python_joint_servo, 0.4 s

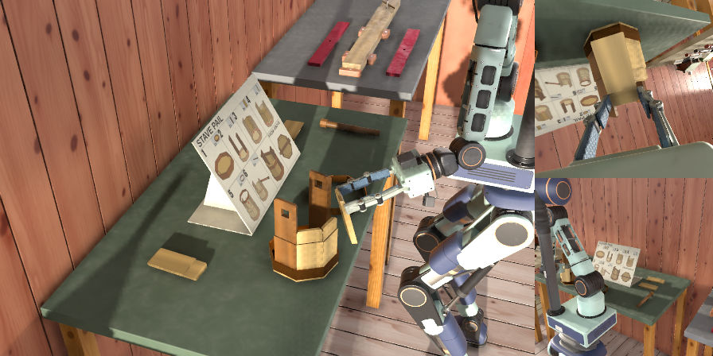R joints -86 29 0 132 63 -62 -17, 279 490 987, 82 49 -30, -51 86 1, 57. Torso joints 320. Base. Camera -4 1640 1856, 32 -76 -57, -93 -37 -3
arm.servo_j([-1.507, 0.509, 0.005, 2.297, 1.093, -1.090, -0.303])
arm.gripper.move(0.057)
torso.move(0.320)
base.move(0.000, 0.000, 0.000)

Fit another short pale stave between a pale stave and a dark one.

arm.servo_j([-1.500, 0.518, 0.000, 2.284, 1.090, -1.087, -0.312])
arm.gripper.move(0.047)
